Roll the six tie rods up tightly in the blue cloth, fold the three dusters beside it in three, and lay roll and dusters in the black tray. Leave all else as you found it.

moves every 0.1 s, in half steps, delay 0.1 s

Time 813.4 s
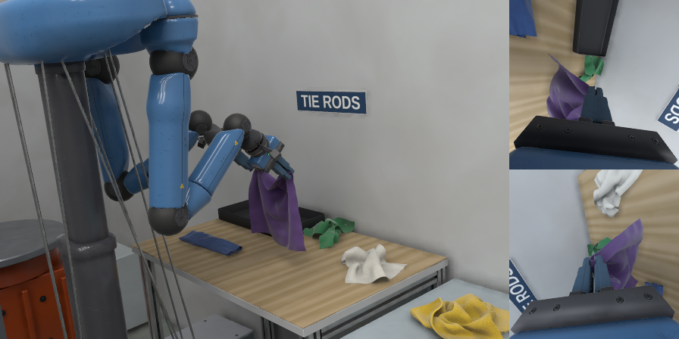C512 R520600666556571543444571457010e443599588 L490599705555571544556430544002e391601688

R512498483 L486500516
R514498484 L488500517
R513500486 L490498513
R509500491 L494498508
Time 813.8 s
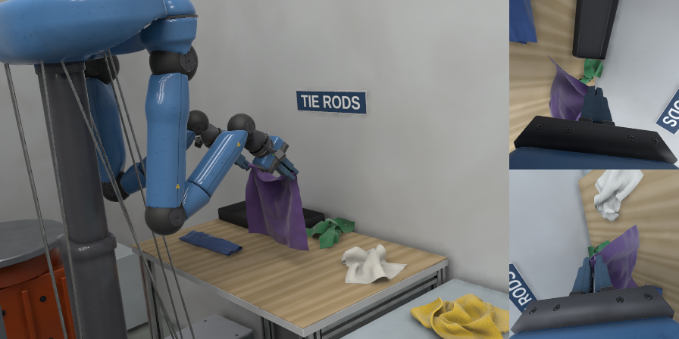C512 R523599662556571543444570457010e441599589 L487599709556571543556429544002e388601688

hold
hold
hold
L498500499
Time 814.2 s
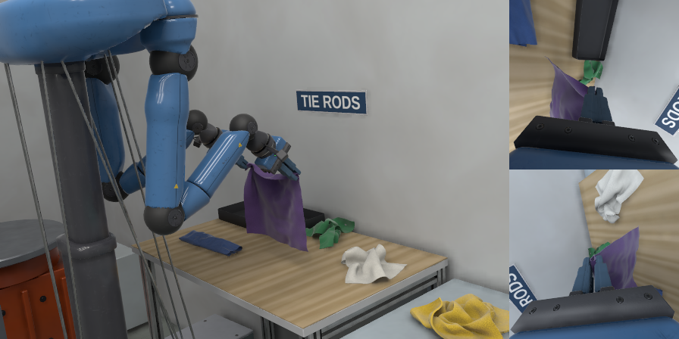C512 R524599661556571543444571457010e440599590 L487599710556571543556429544002e387601688

hold
hold
hold
hold
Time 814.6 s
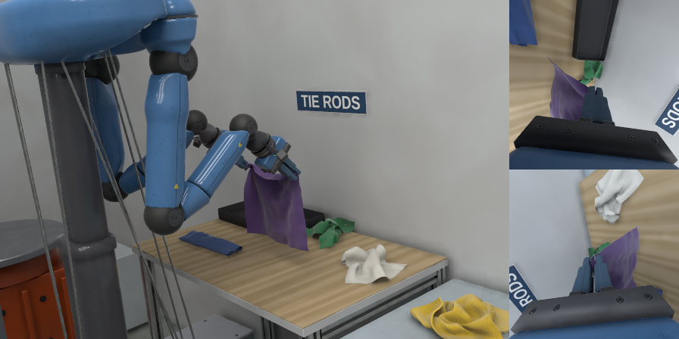C512 R524599661556571543444571457010e440599590 L486599710556571544556429544002e387601688

hold
hold
hold
hold
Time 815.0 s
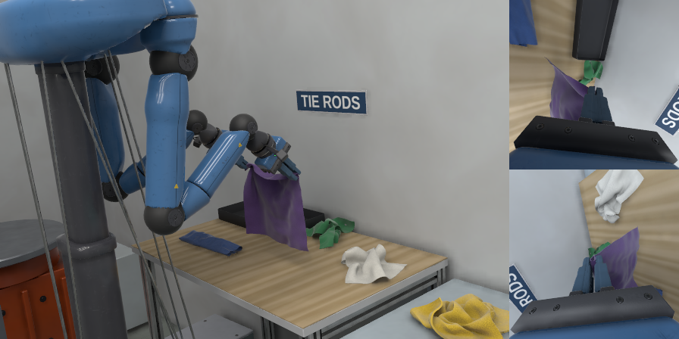C512 R524599661556571543444571457010e440599590 L486599710556571544556429544002e387601688

hold
hold
hold
hold
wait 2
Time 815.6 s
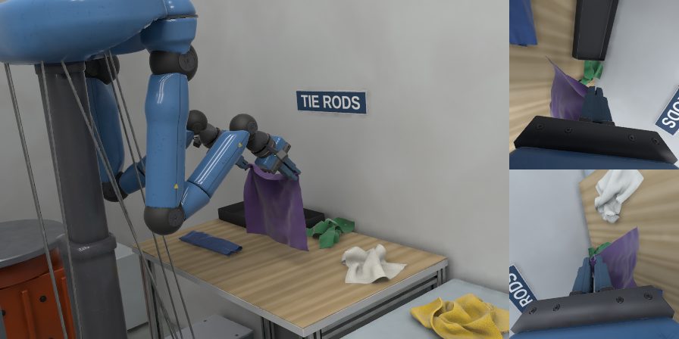C512 R524599661556571543444571457010e440599590 L486599710556571544556429544002e387601688

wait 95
B498500500
B489498500
B475496500
L494496493 B461493500
